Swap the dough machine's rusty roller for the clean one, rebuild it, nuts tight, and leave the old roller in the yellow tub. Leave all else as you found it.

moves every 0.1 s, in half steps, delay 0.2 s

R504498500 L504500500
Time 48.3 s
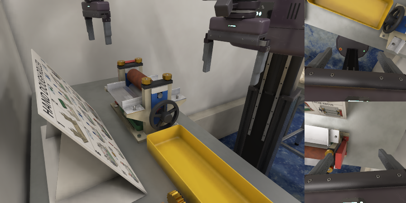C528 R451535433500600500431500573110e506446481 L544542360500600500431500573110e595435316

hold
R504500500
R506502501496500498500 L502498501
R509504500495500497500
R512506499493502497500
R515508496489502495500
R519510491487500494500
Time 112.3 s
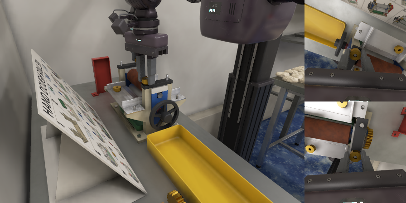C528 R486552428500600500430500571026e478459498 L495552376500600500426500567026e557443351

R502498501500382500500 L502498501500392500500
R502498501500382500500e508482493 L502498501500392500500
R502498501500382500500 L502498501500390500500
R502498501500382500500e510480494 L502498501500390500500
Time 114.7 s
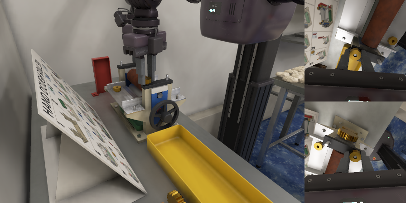C528 R486552428500600500549500587027e485447495 L495552376500600500563500578026e556459339

L504500500500484500500
R504498502
L502498501
hold
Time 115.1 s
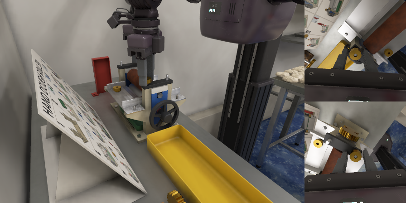C528 R486552428500600500546500589037e485447495 L495552376500600500540500592037e556460339

hold
hold
R502500501500550500500 L504500502500550500500e497486512
R502498501500600500500 L504498502500600500500
R502498501500616500500 L502498501500618500500
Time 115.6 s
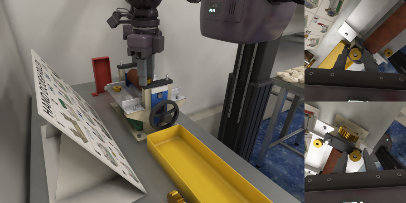C528 R486551428500600500546500589037e485447495 L495552376500600500540500592037e555460339

R502500501500618500500 L502498501500618500500e498474519
R502500501500618500500 L502498501500618500500
R502498501500618500500e490516502 L502498501499618502500
R504498500500618500500 L504498502500618500500
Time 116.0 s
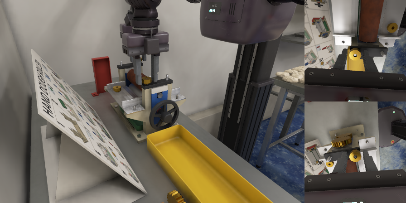C528 R486552428500600500596500527037e482451496 L495552376500600500594500533037e556454342

R504498500500618500500 L504498500500618500500e498474523
R502500501500618500500 L502500501500618500500
R502500501502618501500e492516498 L502498501500618500500e498492510
R502498501502618501500 L502498501500618500500e499502502
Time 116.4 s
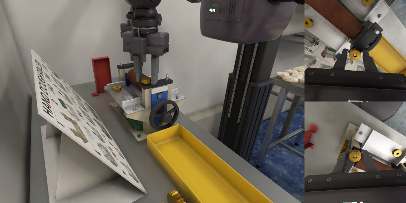C528 R486551428501600500581499442037e480455498 L495552376500600500585500447037e556448346

R503498499500618500500e496510498 L503500499502618501500e498500504
R503498499500618500500e502496496 L503498499500618500500e497502501
R504498502500618500500 L502498501500618500500e496504500
R504498502500618500500e495508496 L502500501500618500500e496504500
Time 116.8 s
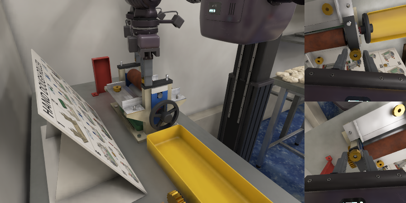C528 R486551428501600500505500400037e479458498 L495552376500600500511500401037e557447348

R502500501500618500500e501496494 L502498501500618500500e496504500
R502500501500618500500 L504498502500618500500
R504498500502618501500e495510496 L504498500500618500500e497502501
R504498500500618500500e501498494 L503498499500618500500e495508496
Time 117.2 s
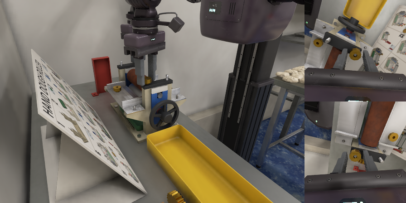C528 R486552428500600499425500434037e479458498 L495552376500600500429500429037e556447347

R503498499500618500500e503492495 L503500499500618500500e496504500
R502498501500618500500 L502500501500618500500
R502500501500612500484e494514499 L502500501500612500484
R502500501500582500500 L502498501500582500500
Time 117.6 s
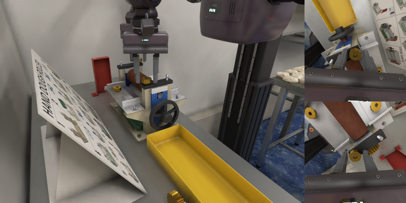C528 R486551428500600500402500517037e479458498 L495552376500600500401500511037e557447347

R502498501500548500500 L502498501500548500500
R502498501500522500500 L504498500500522500500
hold
hold
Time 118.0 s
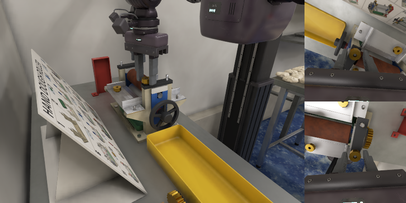C528 R486551428500600500430500572032e478460498 L495552376500600500426500568037e557443351

R502498501500500500500
R502498501500500500492 L503498499500498500492
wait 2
R502498501500450500500 L503498499500454500500
R502498501500400500500e507482494 L503498499500408500500
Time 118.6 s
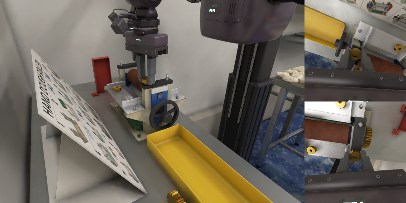C528 R486551428500600500433500574026e478460498 L495552376500600500428500569026e557443351

R502498501500382500500 L503498499500392500500
R502498501500380500500 L503498499500392500500
R502498501500380500500e507484494 L503498499500392500500
R502498501500382500500 L503498499500390500500
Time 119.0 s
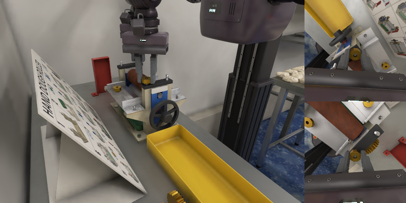C528 R486551428500600500401500513026e479458498 L495552376500600500401500512026e557447347

R502498501500382500500e510480494 L503498499500390500500
R502498501500382500500 L503498499500390500500
R502498501500382500500e509480491 L504498500500390500500e494522489
R502498501500382500500 L504498500500392500500
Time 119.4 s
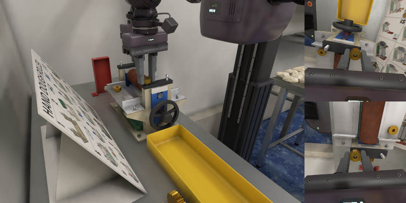C528 R486551428500600500428500430026e481454497 L495552376500600500425500434026e556453343

R502498501500382500500e511480492 L504498500500392500500
R502498501500382500500 L504498500500390500500
R502498501500382500500e513480491 L504498500500392500500e496510498
R502498501500382500500e505492494 L504498500500392500500e496498503
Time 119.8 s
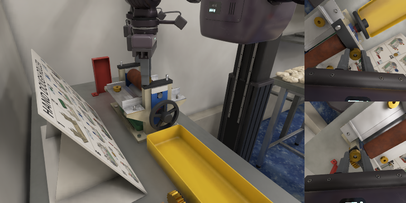C528 R486551428500600500510500400026e483450496 L495551376500600500498500400026e556458340

R502498501500380500500 L504498500500390500500e497496505
R502498501500382500500e499500497 L504498500500390500500e496498503
R502498501498382499500e493510501 L504498502500392500500e495504502
R502498501500382500500 L504498502500392500500e496500503
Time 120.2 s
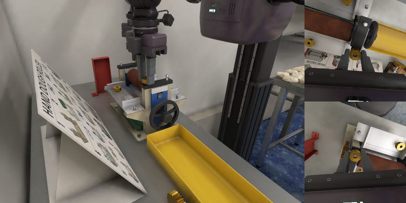C528 R486551428500600500584500446026e485447495 L495551376500600500572500431026e556459339

R502498501500382500500e499502497 L504498502500390500500
R502498501500382500500 L504498502500390500500e496500505
R502498501500382500500e501498494 L504498502500392500500
R502498501500388500511e494510499 L504498502500392500500e495504502
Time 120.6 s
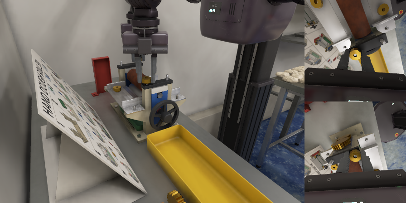C528 R486551428500600500595500532026e485447495 L495551376500600500600500507026e556459339

R502498501500422500500 L502498501500390500500e497494505
R502498501500460500500 L502498501500396500511e495496506
R502498501500484500500 L502498501500428500500
L502498501500462500500
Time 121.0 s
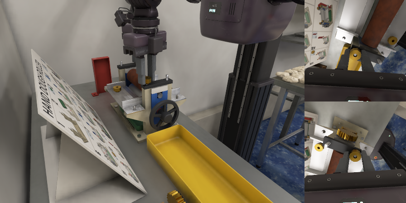C528 R486551428500600500553500585035e485447495 L495551376500600500563500578026e556458339

L502498501500484500500
hold
hold
hold
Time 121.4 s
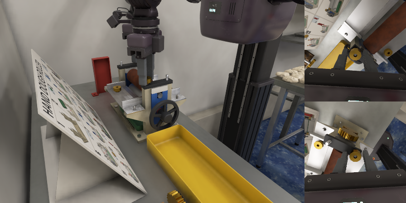C528 R486551428500600500550500587037e485447495 L495551376500600500540500592037e555459339

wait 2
R502500501500550500500 L504500500500550500500
R502500501500600500500 L504500500500600500500e499478515
R502498501500616500500 L502498501500618500500
R504498502500618500500 L501498503500618500500
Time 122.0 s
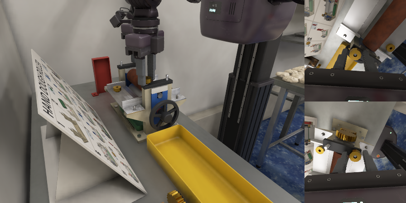C528 R486551428500600500571500571037e484448496 L495551376500600500562500578037e556459339

R504498502500618500500e488518501 L504498502500618500500e498474519
R502500501500618500500 L503498499499618502500
R503500499500618500500 L503498499499618502500
R503500499500618500500e492518498 L502498501500618500500e498474523
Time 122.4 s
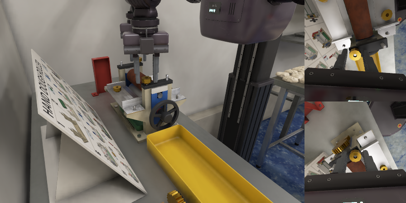C528 R486551428500600500599500489037e482453497 L495551376500600500600500500037e556453343

R502498501502618501500 L502498501500618500500
R502498501500618500500 L504498502500618500500e497492512
R504500502500618500500 L504498502500618500500e496506500
R503498499500618500500e501498494 L503500499500618500500
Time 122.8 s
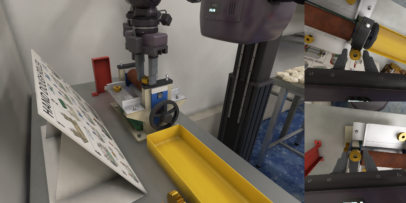C528 R486551428500600500554500416037e479457498 L495551376500600500562500422037e557447347

R503498499500618500500e503492493 L501500498500618500500e496502503
R504498502502618501500 L502498501500618500500e496506498
R504498502500618500500e500500496 L504498500500618500500e496504500
R502498501500618500500e502496496 L502498501500618500500e496506498
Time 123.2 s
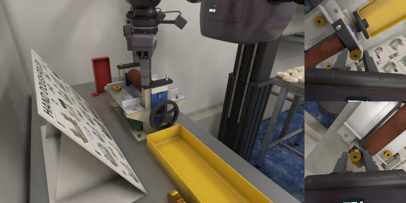C528 R486551428500600500468500405037e479458498 L495551376500600500477500403037e557446348

R502500501500618500500 L502500501500618500500
R503500499500618500500e498502495 L503500499500618500500e496502503
R502498501500618500500e503492495 L502498501500618500500e496504498
R503498499500618500500 L504498500500618500500e495502502
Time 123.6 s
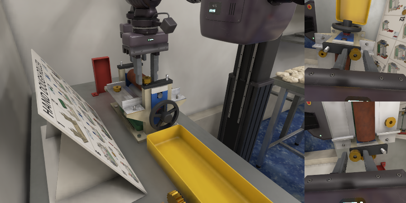C528 R486551428500600500406500467037e479459498 L495551376500600500410500457037e557446348

R504498500500618500500 L504498500500618500500
R504500502500614500484e494516499 L502500501500612500484
R502500501500588500500 L502498501500578500500
R502498501500558500500 L502498501500540500500
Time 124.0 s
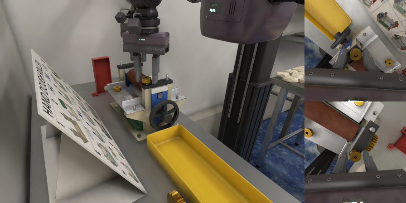C528 R486551428500600500415500552037e478459498 L495551376500600500410500543037e557445348

R503498499500530500500 L502498501500516500500
hold
hold
L503500499500498500492
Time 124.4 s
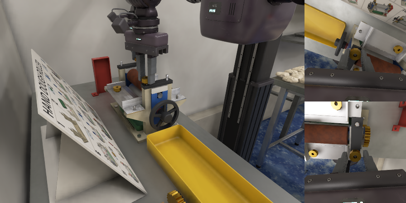C528 R486551428500600500440500580037e478461498 L495551376500600500426500567026e557443351

hold
R502498501500500500500
R502498501500500500492
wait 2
R502498501500450500500 L503500499500454500500
R502498501500400500500e506484496 L503500499500408500500
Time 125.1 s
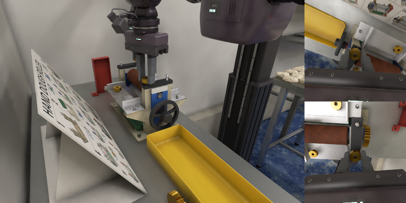C528 R486551428500600500440500580026e478461498 L495551376500600500426500567026e557443351

R502498501500384500500 L503500499500394500500
R502498501500382500500e506482496 L503500499500392500500
R502498501500380500500 L503500499500392500500
R502498501500382500500e507482494 L503500499500392500500
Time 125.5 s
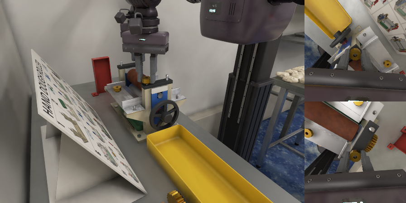C528 R486551428500600500406500534026e479459498 L495551376500600500402500519026e557447347

R502498501500382500500 L503500499500392500500
R502498501500380500500e510482494 L504500500500392500500
R502498501500380500500 L504500500500390500500
R502498501500382500500e510480494 L504500500500392500500e495520491
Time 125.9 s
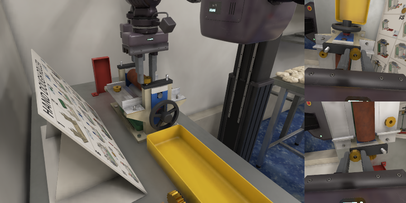C528 R486551428500600500415500447026e480455497 L495551376500600500419500441026e556452343

R502498501500382500500 L504500500500392500500
R502498501500382500500e511480490 L504500500500392500500
R502498501500382500500 L504500500500392500500e495512496
R502498501500380500500 L504500500500392500500e497502501
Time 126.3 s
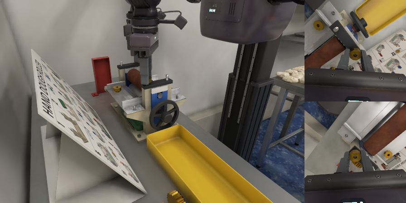C528 R486551428500600500489500401026e483451496 L495551376500600500489500401026e556457340

R502498501500382500500e503496495 L504500502500392500500e497504501
R502498501500382500500 L504500500500392500500e496500503
R502498501500382500500e503496495 L504500502500392500500
R502498501500382500500e496508498 L504500500500392500500e496500503
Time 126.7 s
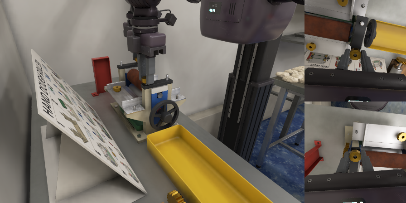C528 R486551428500600500571500429026e485447495 L495551376500600500565500424026e555459339

R502498501500382500500 L504500500500392500500e496500503
R502498501500382500500e496504498 L504500502500392500500e497496505
R502498501500382500500 L504500502500392500500
R502498501500388500511 L504500502498390499500e495506502
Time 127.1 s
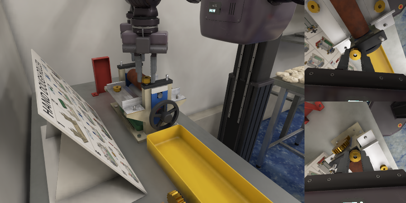C528 R486551428500600500599500511026e485446495 L495551376500600500600500497026e556459339

R503498499500422500500 L503500499500390500500e494502504
R502498501500460500500e494506499 L503500499500398500511e497494505
R502498501500484500500 L503500499500428500500
L502500501500462500500
